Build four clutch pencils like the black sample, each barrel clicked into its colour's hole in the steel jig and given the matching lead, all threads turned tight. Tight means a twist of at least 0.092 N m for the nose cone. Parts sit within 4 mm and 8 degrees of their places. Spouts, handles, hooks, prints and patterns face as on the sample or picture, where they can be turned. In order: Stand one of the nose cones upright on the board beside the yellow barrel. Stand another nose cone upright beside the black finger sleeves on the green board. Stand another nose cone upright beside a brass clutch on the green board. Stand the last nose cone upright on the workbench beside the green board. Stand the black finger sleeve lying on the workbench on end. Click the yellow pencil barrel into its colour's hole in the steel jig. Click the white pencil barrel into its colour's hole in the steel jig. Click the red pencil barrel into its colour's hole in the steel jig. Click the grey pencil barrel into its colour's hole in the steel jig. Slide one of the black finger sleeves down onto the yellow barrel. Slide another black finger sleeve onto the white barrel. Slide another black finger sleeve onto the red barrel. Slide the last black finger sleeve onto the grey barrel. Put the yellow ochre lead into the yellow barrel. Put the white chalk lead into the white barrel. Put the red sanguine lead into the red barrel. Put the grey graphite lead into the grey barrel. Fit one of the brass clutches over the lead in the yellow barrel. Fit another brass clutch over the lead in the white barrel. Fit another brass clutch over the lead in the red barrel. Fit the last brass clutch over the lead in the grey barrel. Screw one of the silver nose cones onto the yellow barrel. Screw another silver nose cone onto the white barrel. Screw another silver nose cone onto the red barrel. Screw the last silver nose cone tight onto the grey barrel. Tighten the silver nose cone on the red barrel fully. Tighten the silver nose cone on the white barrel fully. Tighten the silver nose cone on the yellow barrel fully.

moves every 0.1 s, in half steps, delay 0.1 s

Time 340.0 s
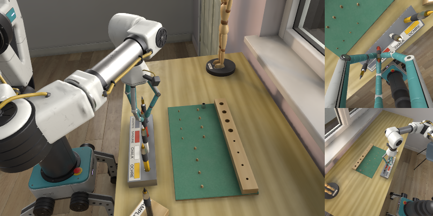C540 R475636402500600500401500490011t500488698i510506699m490505699e435570324

R499498502500646500500
R497498501501646498500e494498495
R497498501500648500500
R497496501500648500500
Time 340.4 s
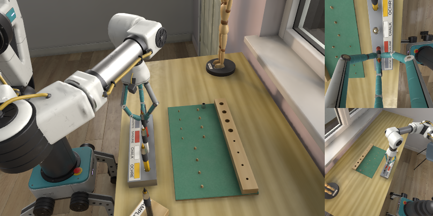C540 R475636402500600500426500567011t500488698i510506699m489505699e434570324

R499498502500648500500
R499498502500648500500
R498498504500648500500e498500499
R498496504500622500500
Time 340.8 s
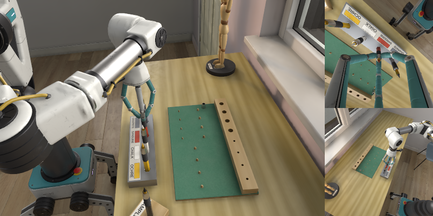C540 R476636402500600500500500600011t500488698i510506699m490505699e434571324

R498496504500578500500
R497496501500532500500t500505498i493496497m508496497
R497496501500502500500t500501500i500500501m501500500
R497496501500464500500t500499500i501500500m499500500
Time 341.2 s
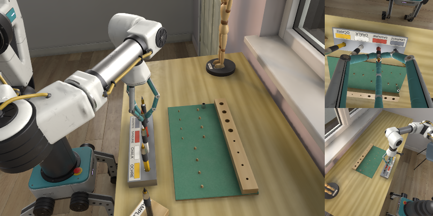C540 R476636402500600500532500595012t500487699i511506699m489506699e434570324

R497496501498418499500t500498500i501501500m499501500
R497498501498378499500t500498500i501501499m498501500
R496498503500354500500t500497500i502501500
R496498503500346500500t500496501i505502500m495503500e495496496
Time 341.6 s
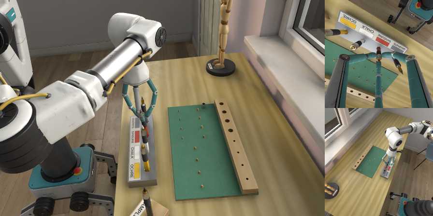C540 R475636402500600500476500597017t500485699i513508699m487507700e434571324

R499496502500344500500t500496500
R499496502500344500500t500497500
R497498501500344500500t500498500m499501500
R497498501500342500500
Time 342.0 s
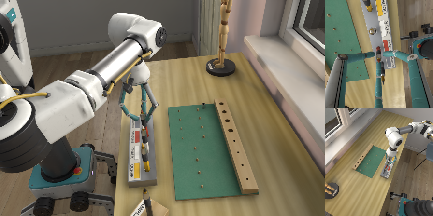C540 R476636402500600500410500543026t500481699i517510699m482509700e434570324

R497498501498342499500e498496499
R497498501498342499500
R498498504500342500500
R498496504500344500500
